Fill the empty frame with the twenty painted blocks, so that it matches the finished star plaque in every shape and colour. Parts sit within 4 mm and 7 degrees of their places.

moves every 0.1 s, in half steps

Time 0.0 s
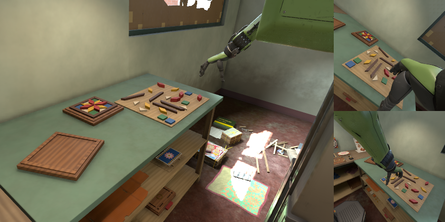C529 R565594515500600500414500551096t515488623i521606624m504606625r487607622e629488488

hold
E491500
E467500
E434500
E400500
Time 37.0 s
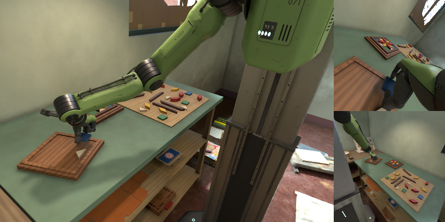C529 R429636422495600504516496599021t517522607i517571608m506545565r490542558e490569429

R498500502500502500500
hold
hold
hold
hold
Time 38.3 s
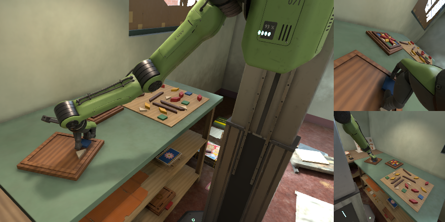C529 R429643422496600501517499599021t517522607i517571608m506545565r490542558e490569425

R500506500
hold
hold
hold
Rt500501500i500497499
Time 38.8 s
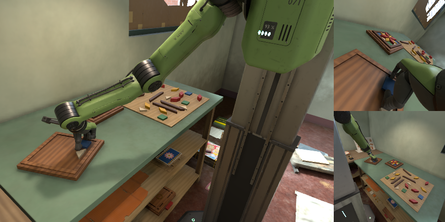C529 R429644422496600501517500599021t517522607i517571608m506545565r490542558e490569424

R500500500t499500500i500499500
Rt500498500i500502500
Rt500497500i500503500
Rt500497500i500504500m500500501r500500501
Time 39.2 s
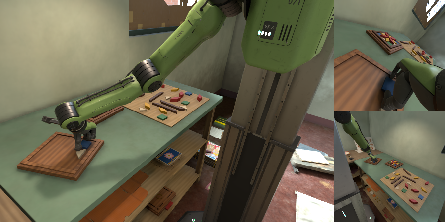C529 R429644422496600501517500599024t517520607i517572608m506545565r490542558e490569424

Ri499503500m500499505r500499504
Rm500499507r500499505
Rm500499506r500499505
R500496500m500500504r500499504
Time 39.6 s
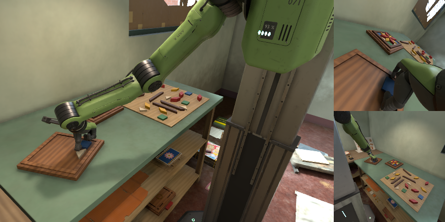C529 R429644422496600501517500599026t517518607i516575608m506544571r490541562e490569424

R500488500502500500500r500499503
R504476501504494499500m500500502
R511466504504484497500r500500501
R520466506503474495500
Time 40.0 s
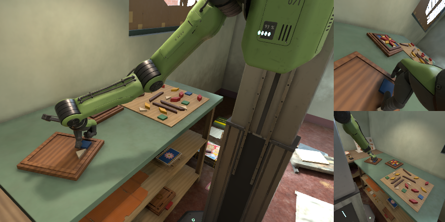C529 R430640422497600502512498599026t517518607i516575608m506544574r490540566e491570428

R528480508503470493500
R524492507501476496500
hold
R502500500500496500500
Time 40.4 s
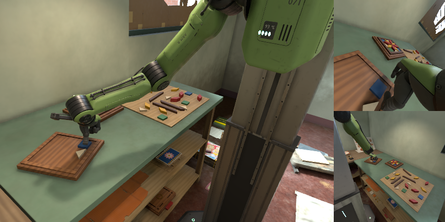C529 R434637423499600503496497600026t517518607i516575608m506544574r490540566e496572436

hold
hold
B500500498
B500500489
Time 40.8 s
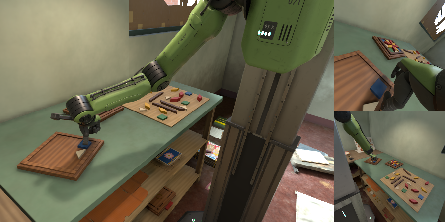C529 R434637423499600503495497600026t517518607i516575608m506544574r490540566e496572436

B500500477
B500500463
R500500502 B500500452
B500500441
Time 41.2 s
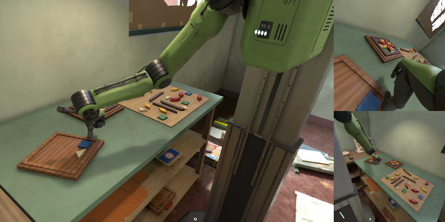C529 R436637437499600503505497600026t517518607i516575608m506544574r490540566e499572444

R501500502 B500500433
R501500502 B500500426
B500500422
B500500418
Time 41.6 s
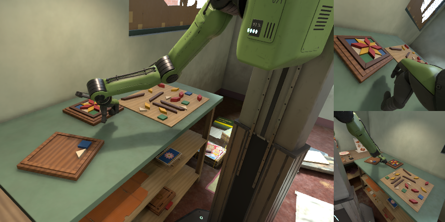C529 R445637467500600504525496597026t517518607i516575608m506544574r490540566e508572461

B500500418
B500500418
B500500423
B500500427
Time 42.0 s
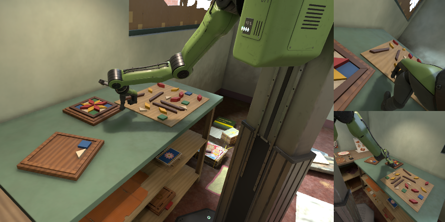C529 R463638498501600503546497589026t517518607i516575608m506544574r490540566e522572478

B500500435
B500500443
B500500454
B500500465
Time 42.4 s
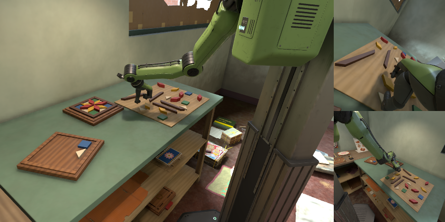C529 R479638518501600503560497580026t517518607i516575608m506544574r490540566e535572488

R498498499 B500500479
B500500491
R498498496
R500500497
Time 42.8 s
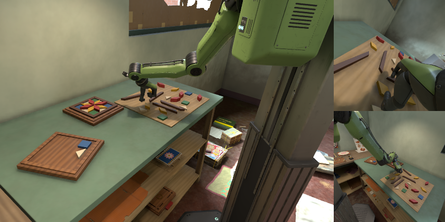C529 R483637522501600503563497577026t517518607i516575608m506544574r490540566e538572490

hold
hold
hold
R502508501t499502500i500499500
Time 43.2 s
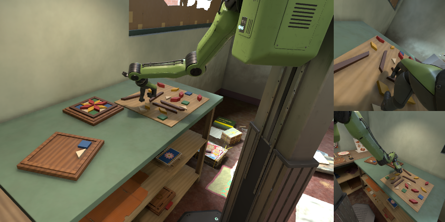C529 R483637521501600503563497577026t517518607i516575608m506544574r490540566e538572489

R503518500499502502500t500504499i501496499m500500498r500500498
R503528500t500501500i500499500m499500500r500500501
R500530500497502500500t500503499i500497499m500500499r500500499
R500528500497500500500t500499500i500499500m500500501r500500501
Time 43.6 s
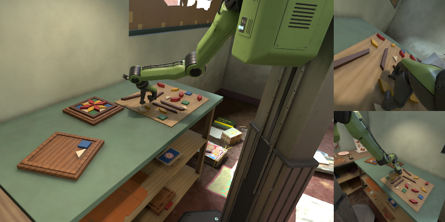C529 R484642521501600502564498577022t516521606i517573607m506543573r490540566e537573488

R500522500497500500500t500501499i500497499m500500499r500500499
R501516498499500502500t500500501i500500501m500500501r500500501
R500510500t500501500i500499500m501500500r500501500
R500506500i500501501m500500501r500500501
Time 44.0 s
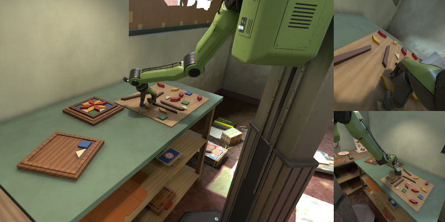C529 R484646521500600500564500577021t516522606i517571607m506543574r490540566e536573487

R500504500i500501500
hold
R500500500500500500500
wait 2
Rt501505500i501495500
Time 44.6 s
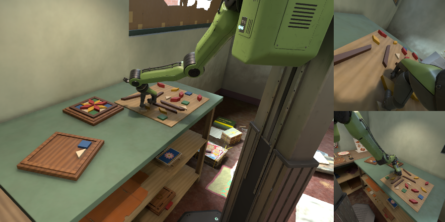C529 R484647521500600500564500577021t516522606i517572607m506543574r490540566e535573487

hold
hold
Ri500495500
Rt500501500
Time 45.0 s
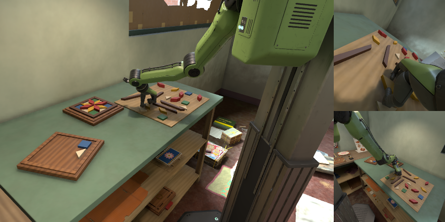C529 R484646521500600500564500577013t517527606i518566608m506543574r490540566e535573487

Rt500502500i500495500
Rt500499500i500499500
Rt500502499i500497498m500500498r500500498
R500498497i501497498m500500497r500500497
R501494498t501504499i501496499m500500497
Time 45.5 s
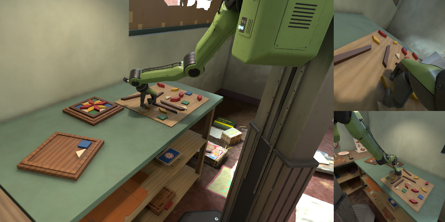C529 R484646521500600500564500577013t517527606i517565608m506543573r490540565e535573487

R500488500501500498500t500504499m500500497r500500497
R500482500m500500497r500500497
R500476500503500500500m500500497
R501472498503500500500i500495498m500500497r500500497
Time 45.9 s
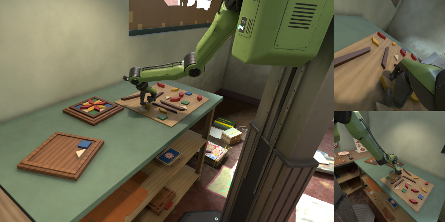C529 R484643521501600501564499577012t517527607i518565608m506544569r490540561e536573488

R498464506503490500500
R493456520503476500500m500500497r500501498
R491460533503462502500
R490476537503452502500
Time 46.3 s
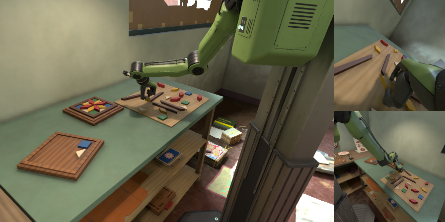C529 R483636524500600504556497583012t517527607i517565608m506544566r490541559e541571493

R493492537503450502500m500501499r500501499
R494502532503454502500
R495506524503466502500
hold
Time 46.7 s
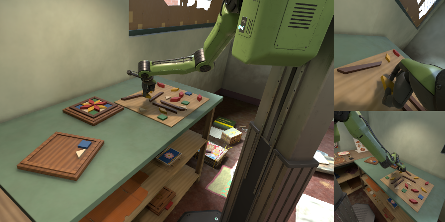C529 R481635532497600505523496597013t517527607i517565608m506544564r490542558e549569499

hold
R498500499500500500500
hold
hold
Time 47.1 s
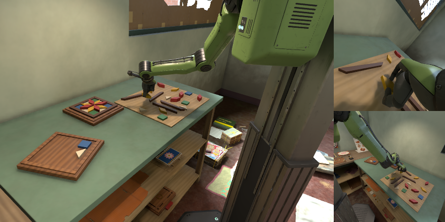C529 R481635532497600505521495598013t517527607i517565608m506544564r490542558e549569499

B500500502
B500500510
B500500521
R498498496 B500500534
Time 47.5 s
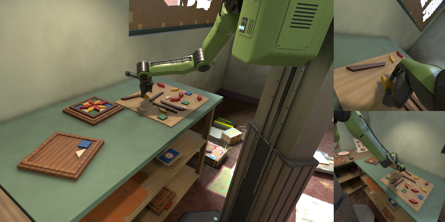C529 R476635528497600505518496598013t517527607i517565608m506544564r490542558e547569498

B500500545
B500500555
B500500563
R499500499500498500500 B500500570
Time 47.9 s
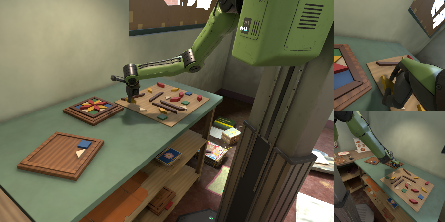C529 R459635509496600504502496600013t517527607i517565608m506544564r490542558e534569491

B500500577
B500500580
B500500583
B500500584
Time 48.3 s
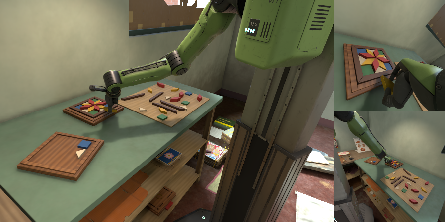C529 R439635477495600503478496598013t517527607i517565608m506544564r490542558e517569477

B500500584
B500500581
B500500576
B500500571
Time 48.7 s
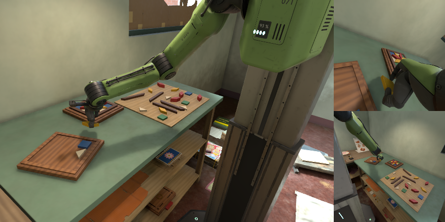C529 R427635442494600502457496590013t517527607i517565608m506544564r490542558e503569460

B500500563
B500500555
B500500544
R500500502 B500500534
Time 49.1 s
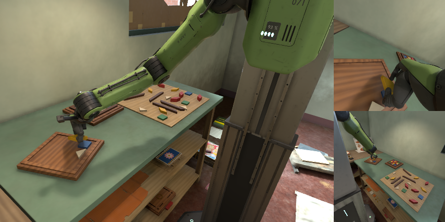C529 R424635418494600501444496583013t517527607i517565608m506544564r490542558e496569445

B500500522
B500500511
R500500502
hold
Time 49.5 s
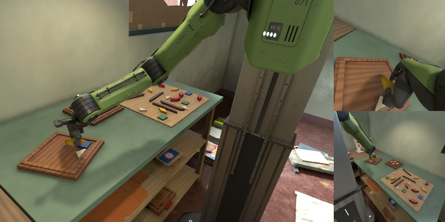C529 R424635413494600501442496581013t517527607i517565608m506544564r490542558e494569442

hold
R502500500500502500500
hold
hold
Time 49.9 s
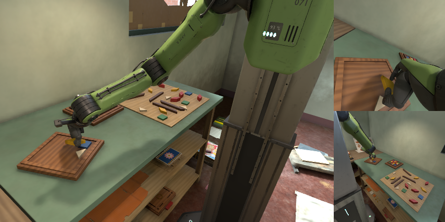C529 R424635413494600501442495582013t517527607i517565608m506544564r490542558e495569442

hold
R500508496
R497516494498498498500
R499524494498498498500
R500526498496500498500
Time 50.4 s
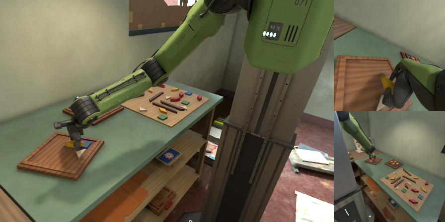C529 R424638413495600500442497581013t517527607i517565608m506544564r490542558e495570440

R500524502498500498500
R500520502498500498500
R500514500
R500510498
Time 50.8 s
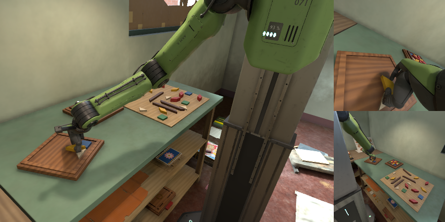C529 R424642413496600498442499581013t517527607i517565608m506544564r490542558e495571439

hold
R500502500500500500500
hold
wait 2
Rt500502499i501498499
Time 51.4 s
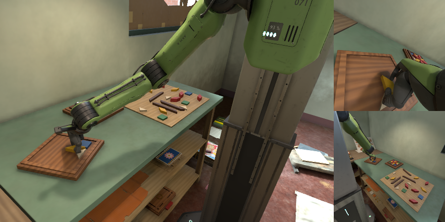C529 R424643413497600498442500581013t517527607i517565608m506544564r490542558e495571438

Rt499500500i500499500
Rt500498500i500502500
Rt500497500i500503500
Rt500496500i499505500m500500501r500500501
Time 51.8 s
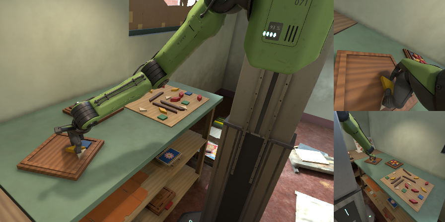C529 R424643413497600498442500581016t517525607i518567608m506544564r490542558e495571438

Rt500498500m500499505r500499504
Rm500499507r500499505
Rt500500499i500501499m500499507r500499505
R502496500m500500505r500499504
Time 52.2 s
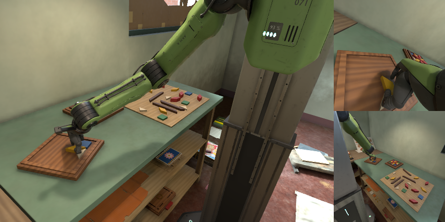C529 R424643413497600498442500581018t517523607i517570608m506543571r490541563e495571438

R502490500r500499503
R508480499502506502500
R522472498504516500500m500500501r500500501
R536474496504526500500
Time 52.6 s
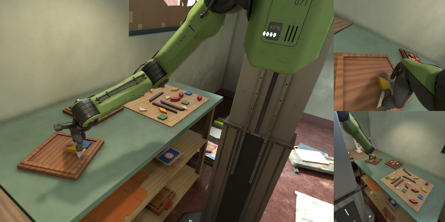C529 R427638413496600500448498585019t517523606i517570607m506543574r490540566e495570439

R546484497504532498500
R550496499504534498500
R548502499504532498500
R534504498504522498500
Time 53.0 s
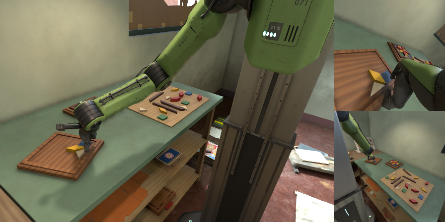C529 R436638412497600503468496595018t517523606i517570607m506543574r490540566e498572437

R516502498502510498500
hold
R500500500
R500500500500500500500
B500500497
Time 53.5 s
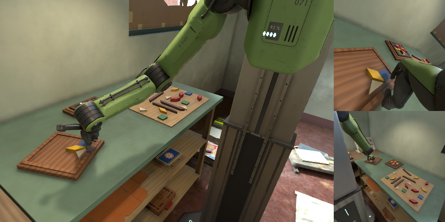C529 R437638412498600504471496595018t517523606i517570607m506543574r490540566e498573436

B500500489
B500500476
B500500462
R500500502 B500500450
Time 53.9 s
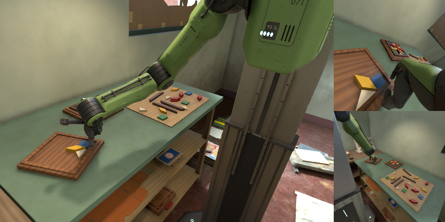C529 R438638423498600504478496597018t517523606i517570607m506543574r490540566e500573441

B500500440
R500500502 B500500431
B500500425
R501500502 B500500420
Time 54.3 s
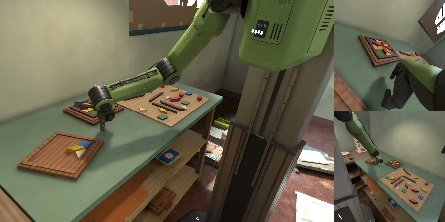C529 R444638453499600504497496600018t517523606i517570607m506543574r490540566e507573457

B500500418
R503500501500502500500 B500500418
B500500420
B500500425
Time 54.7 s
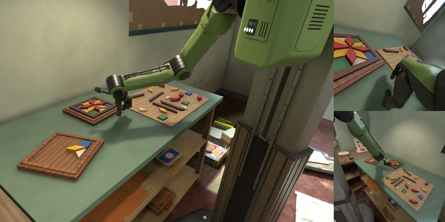C529 R458638484500600505521495598018t517523606i517570607m506543574r490540566e521573474

B500500431
B500500440
R499498498 B500500451
B500500462
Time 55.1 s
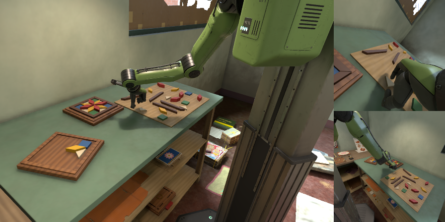C529 R472638504501600504537496593018t517523606i517570607m506543574r490540566e533573484

B500500475
R499500499500498500500 B500500488
hold
hold
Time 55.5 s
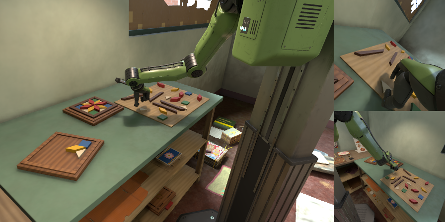C529 R475638508501600504539496592019t517523606i517570607m506543574r490540566e537573487

hold
hold
hold
R503502503t500498500i500502500
R506506506501502501500
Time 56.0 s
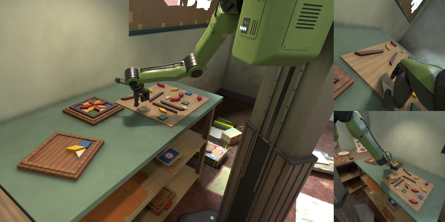C529 R475638508501600504539496592019t517523606i517570607m506543574r490540566e537573487

R507514507501504501500
R507520507500504503500
R506526503499504501500
R504530501497502500500
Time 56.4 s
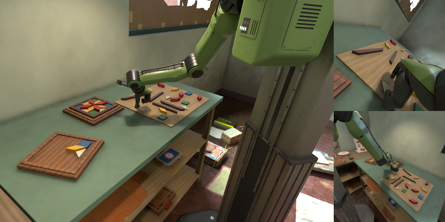C529 R476642509500600504541496591021t517521606i517572607m506543574r490540566e537573486

R501528501
R500524500497500500500
R500518500499500501500
R500512500499500501500
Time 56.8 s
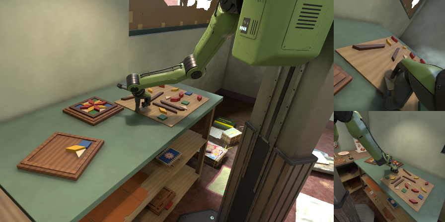C529 R476647509500600502542498591021t517521606i517572607m506543574r490540566e536574485

R501506501
hold
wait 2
Rt500505500i500495500
hold
